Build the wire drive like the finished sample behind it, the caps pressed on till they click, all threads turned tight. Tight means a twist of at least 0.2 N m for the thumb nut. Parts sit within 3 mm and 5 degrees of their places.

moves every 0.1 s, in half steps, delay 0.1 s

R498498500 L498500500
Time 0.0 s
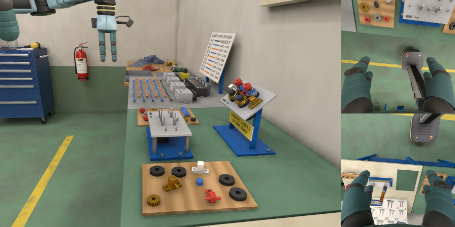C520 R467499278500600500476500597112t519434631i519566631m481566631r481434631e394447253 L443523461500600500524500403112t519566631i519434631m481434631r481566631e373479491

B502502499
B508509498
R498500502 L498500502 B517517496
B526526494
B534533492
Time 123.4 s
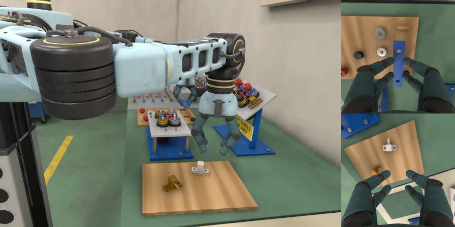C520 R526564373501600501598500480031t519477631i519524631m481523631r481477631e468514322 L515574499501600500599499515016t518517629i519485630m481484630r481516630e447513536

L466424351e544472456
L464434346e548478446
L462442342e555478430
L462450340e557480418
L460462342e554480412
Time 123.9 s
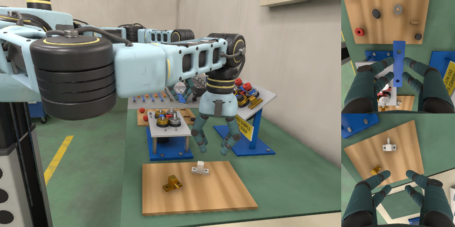C520 R526564372501600501598500480031t519477631i519524631m481523631r481477631e468514322 L509561470501600501599499515016t518517629i519485630m481484630r481516630e455508527

L464480354
L467500375
L477516413
L486524451
L493520482
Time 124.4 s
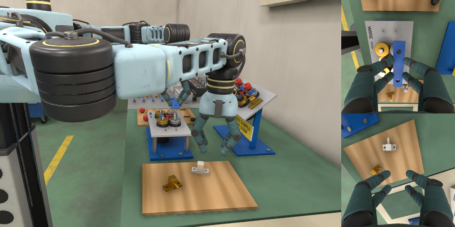C520 R526564372501600501598500480031t519477631i519524631m481523631r481477631e468514322 L503559442500600501599500515016t518517629i519485630m481484630r481516630e465506509

hold
hold
hold
hold
L498500502
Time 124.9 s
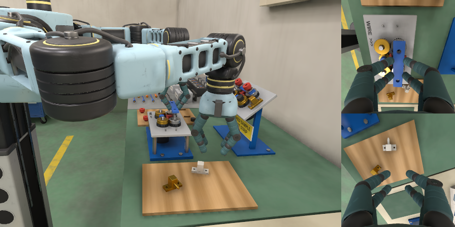C520 R526564372501600501598500480031t519477631i519524631m481523631r481477631e468514322 L502561440500600500599500515016t518517629i519485630m481484630r481516630e465507508

L498504502500496500500
L498508502
L498510502500496500500
L498510502
L498510502
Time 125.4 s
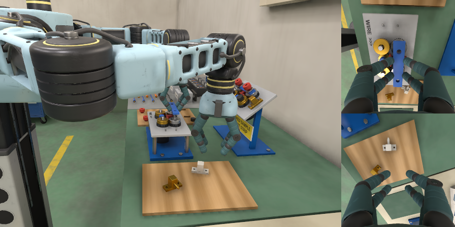C520 R526564372501600501598500480031t519477631i519524631m481523631r481477631e468514322 L502563440500600500599500517016t518517629i519485630m481484630r481516630e465508508

L498512502
L496512502
L496512502
L498512502
L498512502
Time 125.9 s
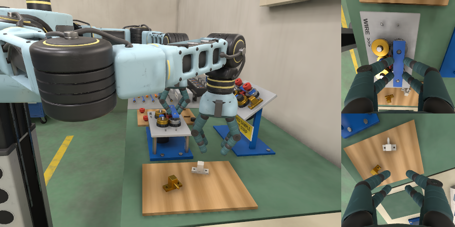C520 R526564372501600501598500480031t519477631i519524631m481523631r481477631e468514322 L502565440500600500599500517016t518517629i519485630m481484630r481516630e465509508

L498512502
L498510502
L498510502
L498508502
hold
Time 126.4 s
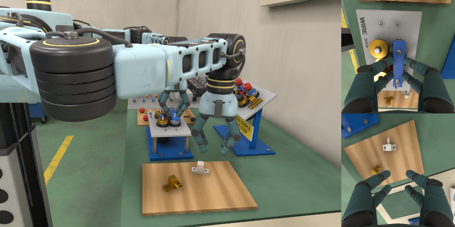C520 R526564372501600501598500480031t519477631i519524631m481523631r481477631e468514322 L502568440500600500599500517016t518517629i519485630m481484630r481516630e465511508

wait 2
L498500502t500491497i500516493m500517493r500483493
Lt500497499i500506498m500506498r500494498
Lt500501500i500499500m500499500r500501500
Lt500503500i500497500m500497500r500503500
Lt500504500i500496500m500496500r500504500
hold
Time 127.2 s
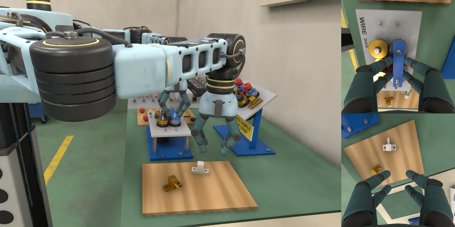C520 R526564372501600501598500480031t519477631i519524631m481523631r481477631e468514322 L502568440500600500599500517021t518520629i519482630m481481630r481519630e465511508

L496498502t500501500
Lt500499500
L496496502i500498500
L498486502
L498472506500498500500t500503500i500494500m500496500r500504500
